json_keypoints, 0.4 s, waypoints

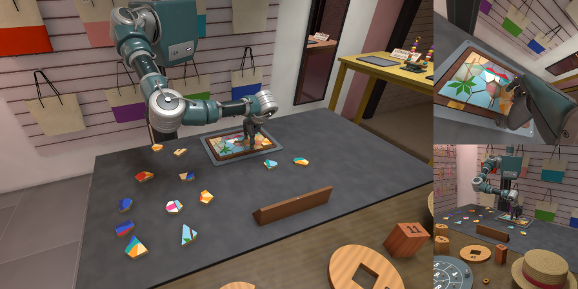R 416 55 45, 5 -7 -100, -75 66 -9, 42, tips 14 8 124, 15 86 125, 6 44 71, -10 41 61, -21 39 56. Base. Camera 806 -601 562, -53 62 -58, 77 64 -3
{"arm": {"points": [409.6, 63.9, 164.4, 439.1, 34.9, 47.5, 392.8, 75.6, 42.2], "thumb": [14.2, 8.2, 124.1], "index": [14.8, 86.4, 125.0], "middle": [6.5, 43.8, 70.6], "ring": [-9.9, 40.7, 60.7], "little": [-21.1, 38.8, 55.6]}, "base": [0.0, 0.0, 0.000]}

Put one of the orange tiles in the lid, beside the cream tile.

{"arm": {"points": [346.5, -58.7, 187.7, 365.8, -91.5, 69.8, 331.1, -39.8, 66.2], "thumb": [15.2, 7.5, 124.2], "index": [14.8, 85.8, 125.7], "middle": [6.5, 43.4, 73.9], "ring": [-9.9, 40.7, 65.2], "little": [-21.5, 38.8, 59.6]}, "base": [-0.2, 0.1, 0.000]}
